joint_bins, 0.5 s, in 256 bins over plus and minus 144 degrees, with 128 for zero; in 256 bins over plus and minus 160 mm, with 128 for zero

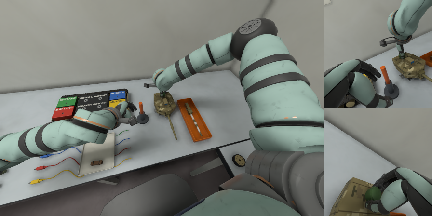R joints 113 53 -124 100 82 -69 139, 578 -235 863, 0 0 -100, 81 -59 0, 25, tips 13 18 105, 18 56 105, 3 54 105. L joints 69 37 -58 131 64 -102 131, 419 -42 951, 2 -46 -89, -99 10 -8, 47, tips 13 -10 104, 17 -69 106, 3 -69 105. Torso joints 208. Base. Head -22 43. Camera 158 -32 1322, 55 -27 -79, -37 -93 6

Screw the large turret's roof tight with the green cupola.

128 115 126 109 164 109 154 30 128 128 128 128 128 128 128 128 128 128 128 128 128 128 128 128 148 128 128 128 128 128 128 128 128 128 128 128 128 128 128 128
